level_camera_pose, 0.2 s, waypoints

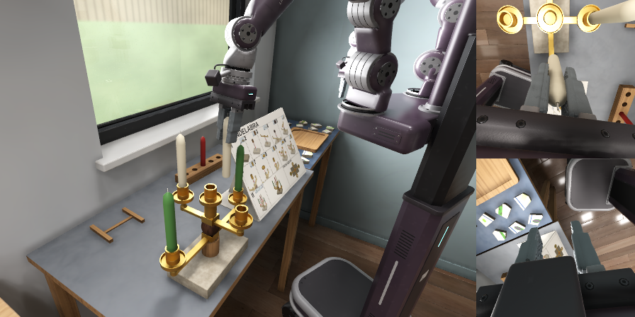R 476 261 1174, 1 100 0, 71 0 -71, 40. L -15 243 610, -11 99 -12, -75 -1 67, 20. Base. Camera 582, 2 44 90, 100 -5 0
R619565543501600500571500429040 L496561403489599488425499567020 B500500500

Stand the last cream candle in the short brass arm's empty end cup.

L501560389489599487422500562000
